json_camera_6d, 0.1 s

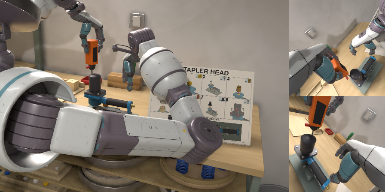R -70 -59 1313, -9 91 40, -15 -41 90, 75, tips 22 10 153, 34 106 155, 9 106 154. L -231 -209 1295, -8 93 36, -64 23 -73, 35, tips 25 -30 153, 33 -86 155, 9 -85 154. Base. Camera 594, 6 -93 -37
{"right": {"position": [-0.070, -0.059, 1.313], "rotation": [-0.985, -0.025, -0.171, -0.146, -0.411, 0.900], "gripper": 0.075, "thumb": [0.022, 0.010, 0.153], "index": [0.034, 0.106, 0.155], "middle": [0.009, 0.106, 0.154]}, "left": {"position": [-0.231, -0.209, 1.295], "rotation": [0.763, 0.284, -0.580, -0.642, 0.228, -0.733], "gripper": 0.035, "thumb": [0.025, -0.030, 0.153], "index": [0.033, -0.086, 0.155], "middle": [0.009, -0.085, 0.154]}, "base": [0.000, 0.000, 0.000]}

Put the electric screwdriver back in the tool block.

{"right": {"position": [-0.070, -0.058, 1.312], "rotation": [-0.985, -0.025, -0.171, -0.146, -0.411, 0.900], "gripper": 0.075, "thumb": [0.022, 0.011, 0.153], "index": [0.034, 0.106, 0.155], "middle": [0.009, 0.106, 0.154]}, "left": {"position": [-0.230, -0.217, 1.290], "rotation": [0.796, 0.271, -0.542, -0.601, 0.242, -0.762], "gripper": 0.020, "thumb": [0.022, -0.074, 0.136], "index": [0.031, -0.061, 0.147], "middle": [0.008, -0.065, 0.146]}, "base": [0.000, 0.000, 0.000]}
